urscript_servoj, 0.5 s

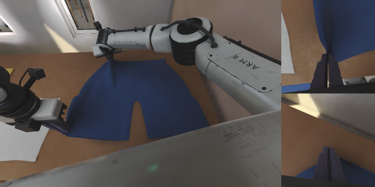R joints 84 -6 -112 43 66 -45 60, 723 25 213, 63 8 -78, 12 -99 0, 4. L joints 69 58 -74 133 81 -95 63, 324 211 254, -1 -1 -100, -17 -99 1, 5. Torso joints 377. Base. Head -14 57. Camera 138 -17 678, 52 -13 -84, -25 -97 0
servoj([1.4609, -0.0992, -1.9461, 0.7425, 1.1547, -0.7933, 1.0529]) # right
rq_move(247) # right
servoj([1.1988, 1.0116, -1.2942, 2.3215, 1.4124, -1.6659, 1.1035]) # left
rq_move(246) # left
set_torso([0.377])
set_base([0.000, 0.000, 0.0000])
set_head([-0.2490, 0.9986])

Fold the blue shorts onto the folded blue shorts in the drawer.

servoj([1.5381, -0.0384, -1.9479, 0.8458, 1.2136, -0.8583, 1.0681]) # right
rq_move(252) # right
servoj([1.2839, 0.9459, -1.2032, 2.3127, 1.5783, -1.7118, 1.1671]) # left
rq_move(255) # left
set_base([0.000, 0.000, 0.0003])
